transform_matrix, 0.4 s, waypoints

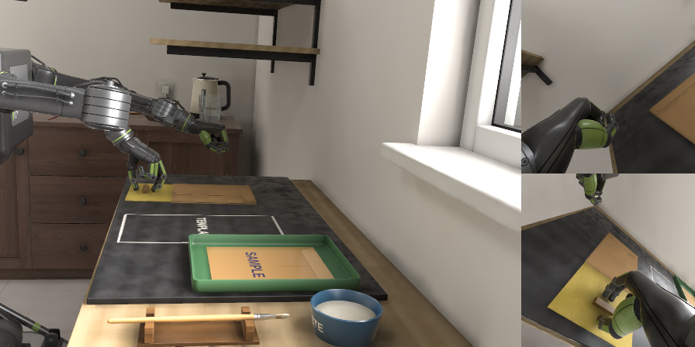R 415 -12 31, 0 0 -100, 100 -4 0, 32, tips 15 23 124, 24 71 125, 6 71 125, -10 40 66, -21 39 60. L 641 172 86, 48 -8 -87, -86 15 -49, 0, tips 34 -64 103, 21 -42 63, 5 -40 64, -10 -38 59, -22 -37 55. Base. Camera 473 -1478 413, 17 96 -22, 99 -16 6
right matrix: 0.039 0.999 0.003 0.415 0.999 -0.039 -0.003 -0.012 -0.002 0.003 -1.000 0.031; gripper: 0.032; thumb: 0.015 0.023 0.124; index: 0.024 0.071 0.125; middle: 0.006 0.071 0.125; ring: -0.010 0.040 0.066; little: -0.021 0.039 0.060
left matrix: -0.172 -0.858 0.485 0.641 -0.985 0.150 -0.085 0.172 0.000 -0.492 -0.871 0.086; gripper: 0.000; thumb: 0.034 -0.064 0.103; index: 0.021 -0.042 0.063; middle: 0.005 -0.040 0.064; ring: -0.010 -0.038 0.059; little: -0.022 -0.037 0.055
base: 0.000 0.000 0.000

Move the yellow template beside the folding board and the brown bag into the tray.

right matrix: 0.041 0.999 0.003 0.415 0.999 -0.041 -0.002 -0.012 -0.002 0.003 -1.000 0.029; gripper: 0.023; thumb: 0.015 0.028 0.124; index: 0.024 0.066 0.125; middle: 0.006 0.067 0.125
left matrix: -0.172 -0.857 0.485 0.641 -0.985 0.150 -0.085 0.172 0.001 -0.493 -0.870 0.086; thumb: 0.034 -0.065 0.103; little: -0.021 -0.037 0.055
